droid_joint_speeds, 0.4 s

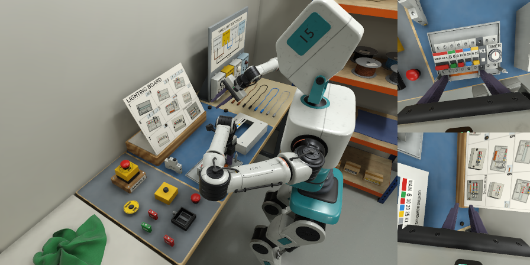R joints 88 55 -80 126 -123 78 -7, 528 -182 154, 65 10 -75, 75 -22 62, 31. L joints 95 45 -96 125 -88 86 67, 356 155 53, 0 0 -100, -22 -97 0, 99. Torso joints 337. Base. Camera 111 895 926, 33 -69 -65, -91 -42 -2

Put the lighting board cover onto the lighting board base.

[0.03, 0.59, 0.31, 0.16, 0.96, -0.17, -0.43, 0.45, 0.21, -0.12, 0.28, -0.22, 0.50, -0.01, -0.07, 0.30, 0.001, 0.000, 0.000, 0.000]
